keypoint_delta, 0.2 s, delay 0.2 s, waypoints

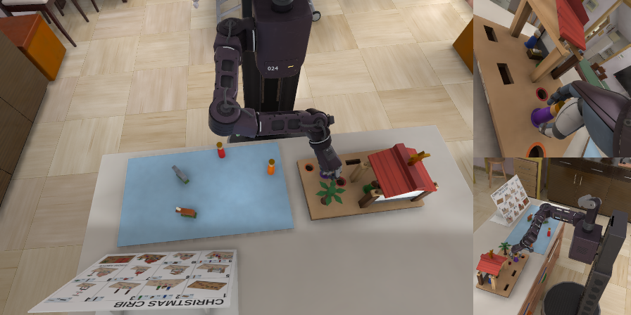R 246 801 380, -2 100 -6, 58 -4 -81, 34, tips 12 16 105, 20 63 105, 5 63 105, -8 34 50, -18 33 45. Base. Camera 1597, -6 87 48, 100 7 0

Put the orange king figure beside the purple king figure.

R500485499497500506503500498t500501500i500501500m500501500r500500504l501500502 B500499500
